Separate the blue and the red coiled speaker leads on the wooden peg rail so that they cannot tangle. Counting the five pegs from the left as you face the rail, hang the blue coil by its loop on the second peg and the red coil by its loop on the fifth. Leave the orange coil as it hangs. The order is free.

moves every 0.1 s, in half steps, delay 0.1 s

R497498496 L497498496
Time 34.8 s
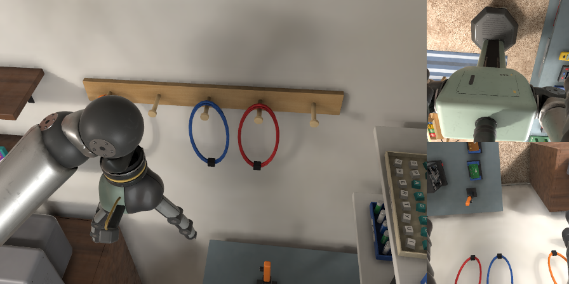C548 R466651342500600501401500514126t500425645i523574647m500574647r477574647e398630304 L361646353500600501599500486126t500576645i523426647m500426647r477426647e292629317

R506504501499500497500t500503500i500496500m500496500r500496500
R523512508496498495500t500507500i500493500m500493500r500493500
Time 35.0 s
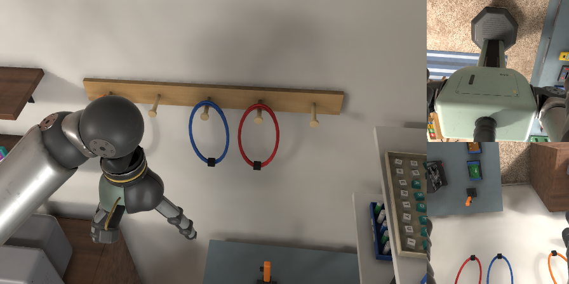C548 R466651342500600501401500514126t500425645i523574647m500574647r477574647e398630304 L361646353500600501599500486126t500576645i523426647m500426647r477426647e292629317

R546524516493496492500t500510500i500490500m500490500r500490500 L497500498
R568534526493496487500t500511500i500490500m500490500r500490500
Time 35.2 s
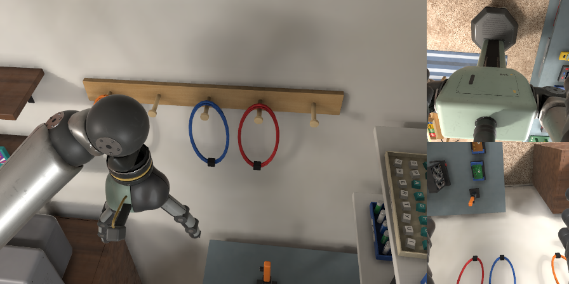C548 R470653343503600499401503513121t500429645i523568647m500568647r477568647e399630305 L361646352500600501599500486126t500576645i523426647m500426647r477426647e292629317

R580544533494496485500t500509500i500489500m500489500r500489500
R581550536497494485500t500507500i500489500m500489500r500489500
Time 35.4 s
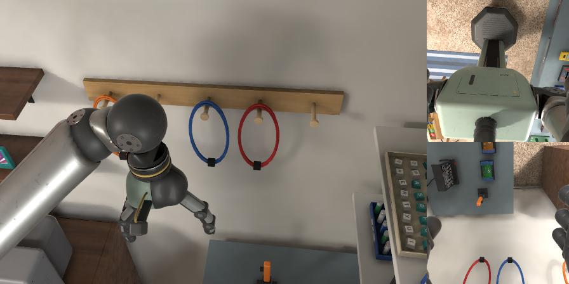C548 R478657347508600496401508512109t500435646i523562647m500562647r477562647e404631308 L361646353500600501599500486126t500576645i523426647m500426647r477426647e292629317

R577554538503494483500t500506499i500489499m500489499r500489499
R570554539507494483500t500506499i500489499m500489499r500489499
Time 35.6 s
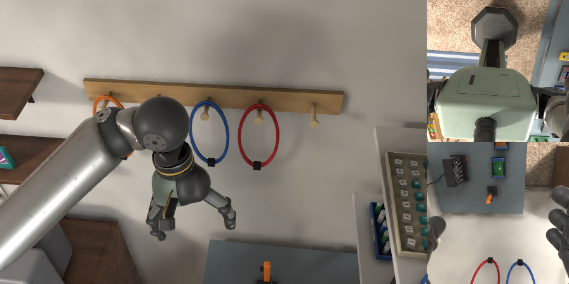C548 R487664352513599495401513509098t500439646i523555647m500555647r477555647e410632311 L361646353500600500599500486126t500576645i523426647m500426647r477426647e292629317

R557550534510494485500t500507500i500489500m500489500r500489500e553492463
R543542530511496488500t500508499i500489500m500489500r500489500e533486445
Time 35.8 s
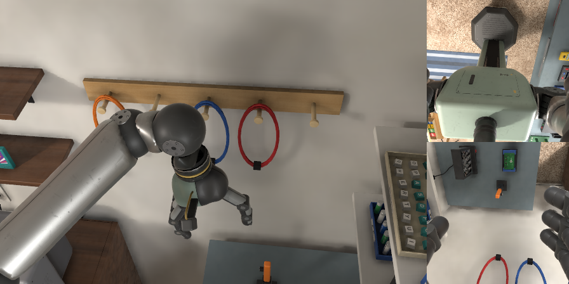C548 R496670356518598498402519508089t500442645i523549646m500549646r477549646e417632310 L361646353500600500599500486126t500576645i523426647m500426647r477426647e292629317

R531534531515496490500t500509499i500488500m500488500r500488500e521490454
R528538536517496491500t500510500i500488500m500488500r500488500e523496467
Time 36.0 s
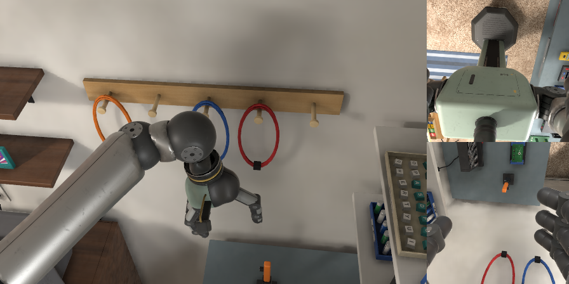C548 R500675360522598502403522507079t500446645i523543647m500543647r477543647e421631304 L362646353500600500599500486126t500576645i523426647m500426647r477426647e291629317

R528546545520496493500t500510500i500495500m500495500r500495500e522498478
R527554554526494494500t500510500i500495500m500495500r500495500e523500483
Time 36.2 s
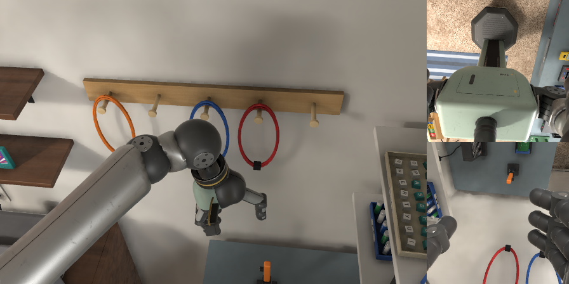C548 R504679364525596508403524507067t500451645i523536646m500536646r477536646e423630301 L361646352500600501599500486126t500576645i523426647m500426647r477426647e291629317

R523560561532494495500t500510500i500497500m500497500r500497500e528504486
R517560569536496497500t500510500e532506492
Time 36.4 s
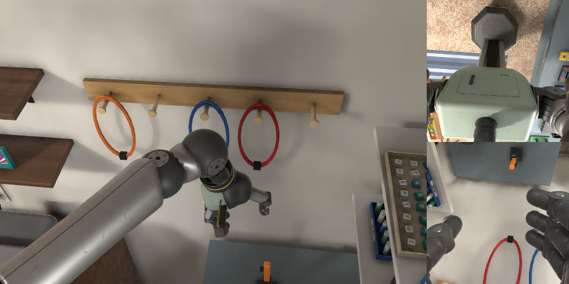C548 R507686372527595518404526507060t500457645i523534646m500534646r477534646e425630300 L361646353500600500599500486126t500576645i523426647m500426647r477426647e291629317

R509558571538496501500t500502500e532508500
R501556572537496502500t500509499i500494499m500494499r500494499e528510511
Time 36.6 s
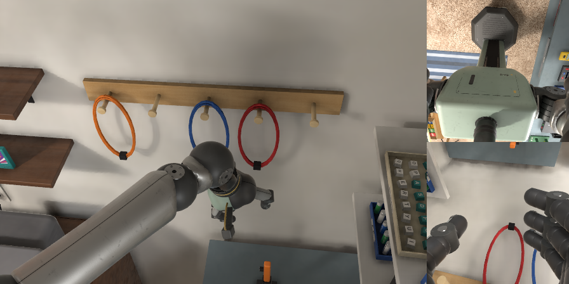C548 R510693380527592530404525509053t500462645i523533647m500533647r477533647e429631299 L362646353500600500599500486126t500576645i523426647m500426647r477426647e292629317

R497554571539496503500t500502500i500499500m500499500r500499500e525514521
R493552570539498503500i500499500m500499500r500499500e520516530
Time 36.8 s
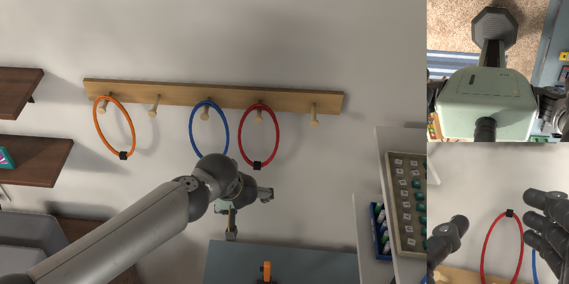C548 R510699388525587542403523511049t500464645i523530646m500530646r477530646e432632300 L361646352500600501599500486126t500576645i523426647m500426647r477426647e291629317

R491548566538498505500t500501500i500502500m500502500r500502500e521518532
R490546563537498507500i500502500m500502500r500502500e524520536
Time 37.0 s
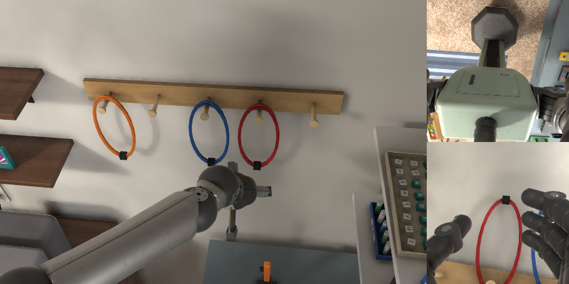C548 R510705397524581554403519514048t500465645i523530646m500530646r477530646e434634303 L361646353500600501599500486126t500576645i523426647m500426647r477426647e291629317

R489544558536500509500e524524539
R487542557538500510500e524528543
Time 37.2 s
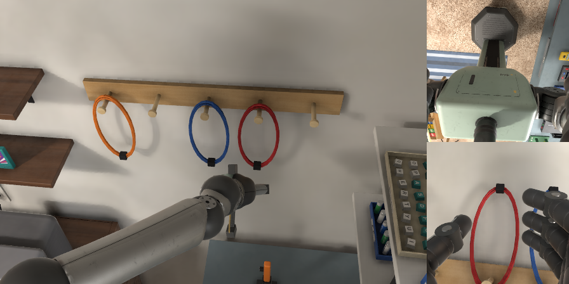C548 R509710404521573565402515516049t500465645i523532646m500532646r477532646e436636307 L361646353500600500599500486126t500576645i523426647m500426647r477426647e291629317

R484540553538500510500e522530547
R484538550536500509500e522534551
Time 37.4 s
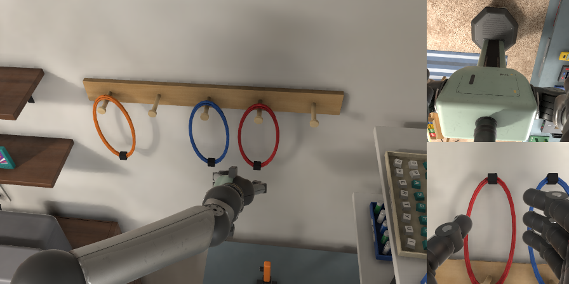C548 R508715411519564574402509517049t500466645i523532646m500532646r477532646e438639312 L361646353500600501599500486126t500576645i523426647m500426647r477426647e291629317

R481534547535500510500e519538552
R480534544535500510500e520542555
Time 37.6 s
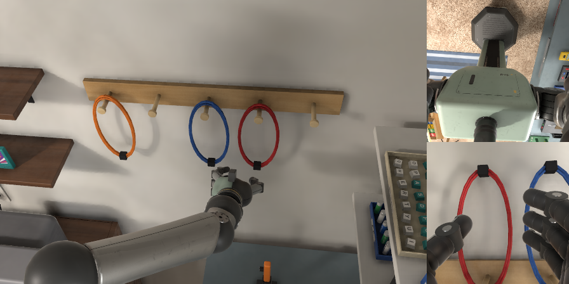C548 R507719417517555582402503518049t500466645i523532646m500532646r477532646e440642317 L361646353500600501599500486126t500576645i523426647m500426647r477426647e291629317

R480532539535500510500e522544551
R478530536535502510500e525548546
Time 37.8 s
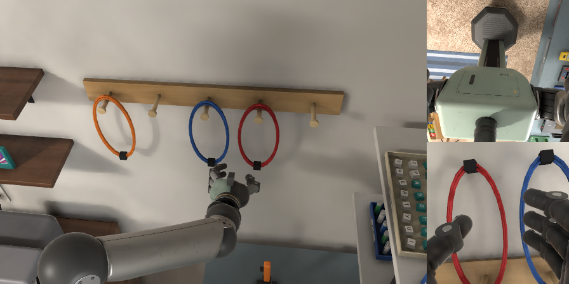C548 R505722422515545588402496518049t500466645i523532646m500532646r477532646e442646323 L361646353500600501599500486126t500576645i523426647m500426647r477426647e291629317

R477530533536502513500e526552544
R476528530534502512500e526554544
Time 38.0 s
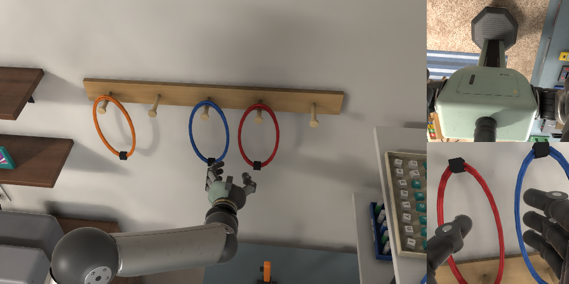C548 R503726426514533593402490518049t500466645i523532646m500532646r477532646e444651328 L361646353500600501599500486126t500576645i523426647m500426647r477426647e291629317

R477526526534502512500e524558543
R475526525534504512500e519562545
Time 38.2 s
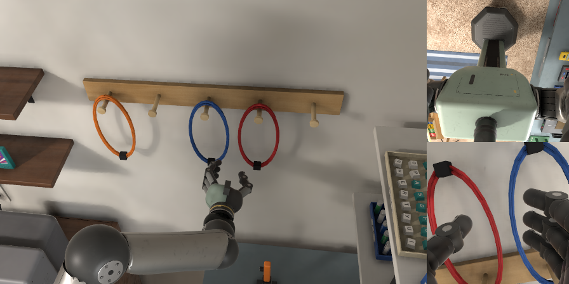C548 R500729430513522597403482517049t500466645i523532646m500532646r477532646e446656332 L361646353500600501599500486126t500576645i523426647m500426647r477426647e291629317

R476522519533504511500e512560543
R476518514528502511500e507558541
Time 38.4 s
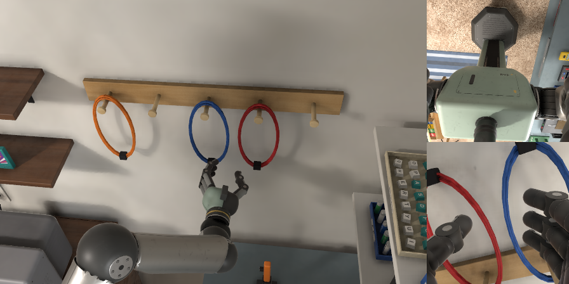C548 R498731433514510599404475516049t500466645i523532646m500532646r477532646e448662337 L361646353500600501599500486126t500576645i523426647m500426647r477426647e291629317

R484510507517500507500e503540527
hold
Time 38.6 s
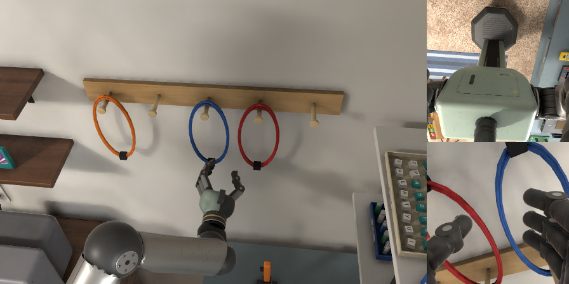C548 R496734434514502599406470514049t500466645i523532646m500532646r477532646e449668341 L361646353500600500599500486126t500576645i523426647m500426647r477426647e291629317

R497496498503500499500
hold
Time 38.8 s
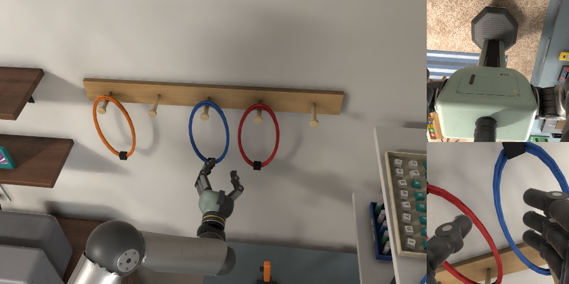C548 R496733435514500599406470513049t500466645i523532646m500532646r477532646e449670342 L361646353500600500599500486126t500576645i523426647m500426647r477426647e291629317

R496498495
hold
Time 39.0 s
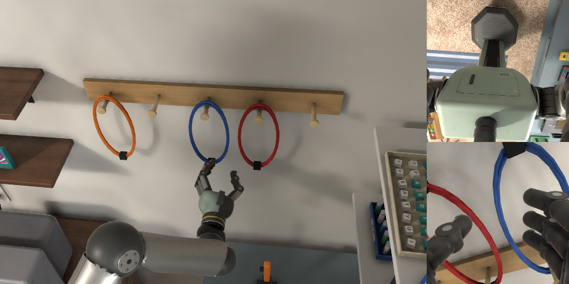C548 R496733435514500599406470513049t500466645i523532646m500532646r477532646e449670342 L361646352500600501599500486126t500576645i523426647m500426647r477426647e291629317

R497498501t500501500i500499500m500499500r500499500
R500498516t500505500i500496500m500496500r500496500e490508510
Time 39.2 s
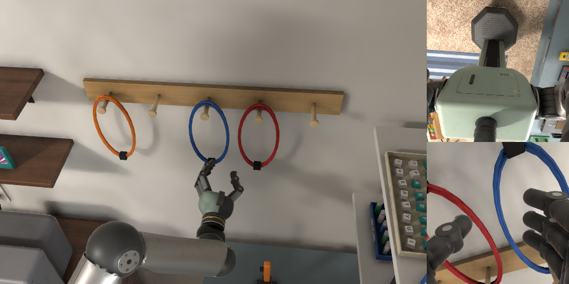C548 R496734434514500599406470513049t500466645i523532646m500532646r477532646e449670342 L361646353500600501599500486126t500576645i523426647m500426647r477426647e291629317

R504498534e480516523
R506498551501502498500i500496500m500496500r500496500e473524533
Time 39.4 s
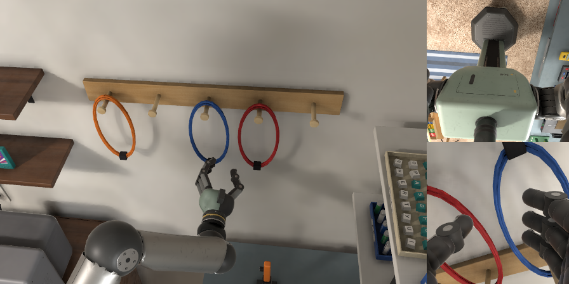C548 R496734437514500599406470513045t500467645i523530646m500530646r477530646e448671343 L361646353500600501599500486126t500576645i523426647m500426647r477426647e291629317

R506496563t500505500i500496500m500496500r500496500e470528534
R506496556t500505500i500496500m500496500r500496500e475530529
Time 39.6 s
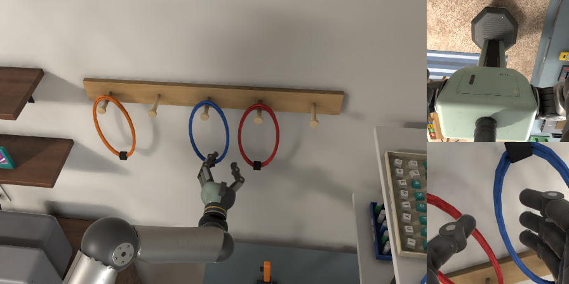C548 R497734444514499599405470514041t500470645i523528646m500528646r477528646e445673347 L361646353500600501599500486126t500576645i523426647m500426647r477426647e291628317

R503496540i500496500m500496500r500496500e481524522
R501496519t500505500i500496500m500496500r500496500e490516513
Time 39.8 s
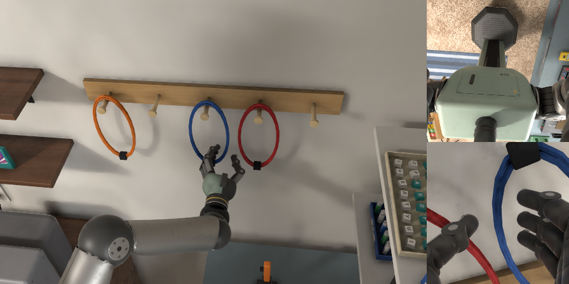C548 R498733450514499599405471513036t500472645i523526646m500526646r477526646e442676350 L361646353500600500599500486126t500576645i523426647m500426647r477426647e291629317

R499496502t500505500i500496500m500496500r500496500
Ri500496500m500496500r500496500
